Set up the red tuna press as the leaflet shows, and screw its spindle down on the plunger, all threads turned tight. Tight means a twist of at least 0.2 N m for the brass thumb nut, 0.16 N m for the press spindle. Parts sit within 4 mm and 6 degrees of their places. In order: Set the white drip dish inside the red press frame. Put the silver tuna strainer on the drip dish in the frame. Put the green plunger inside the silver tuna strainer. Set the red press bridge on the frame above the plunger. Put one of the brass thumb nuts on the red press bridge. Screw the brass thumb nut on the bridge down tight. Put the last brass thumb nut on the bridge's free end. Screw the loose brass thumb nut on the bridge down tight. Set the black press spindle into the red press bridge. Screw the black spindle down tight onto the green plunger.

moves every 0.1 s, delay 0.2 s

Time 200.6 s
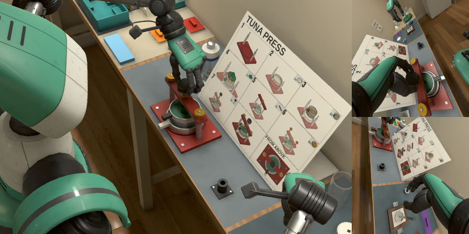C548 R558720385500600500523500597034t515522624i523571626m506571625r490540566l479539560e504700300 L505726485500600501454499589039t516480625i524427626m507426625r490457556l478458551e418680525

L502499500500559501500t498482496m499510497
L502499500500559501500e549495477
L501498500500560501500t498480495e545491474
L501499499501560500500i498510498m500511497e538488474
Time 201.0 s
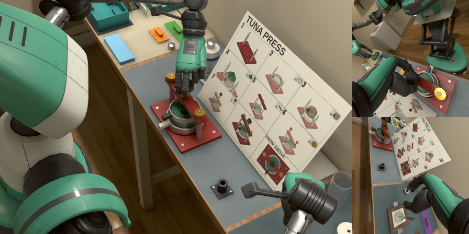C548 R558721385500600500523500597034t515522624i523571626m506571625r490540566l479539560e504700301 L505726485500600500537500593039t516480625i524427625m507426625r490457556l478458551e439681518

L502499498501559500500t499479495e530473472
Re500501500 L501499498501559501500e522459470
L501498499501546501500t498478495i499511498e513466476
L500498499501523501500
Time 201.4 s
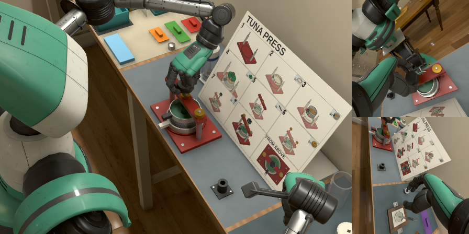C548 R558721385500600500523500597034t515522624i523571626m506571625r490540566l479539560e504700301 L506726485501600499595499531039t516480624i524427625m507426625r490457556l478458551e452670507

hold
hold
L500499498500500500500t499480495i498509498
Lt500490498i499505499m500506498
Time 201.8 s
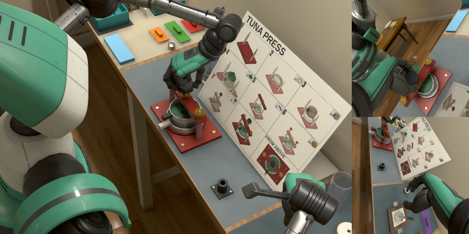C548 R558721385500600500523500597034t515522624i523571626m506571625r490540566l479539560e504700301 L506726485500600500600500500038t515480625i525428625m507426625r490457556l478458551e453666504

L500498498500499500500t501500500i501500500m500501500
L500499498500497500500t500501500i500499500m500499500
L500499499500495500500t500501500i500498500m500498500
L500499499500483500500t500501500i499498500m500498500
L500499500500463499500t500502500i500498500m500498500e490501509
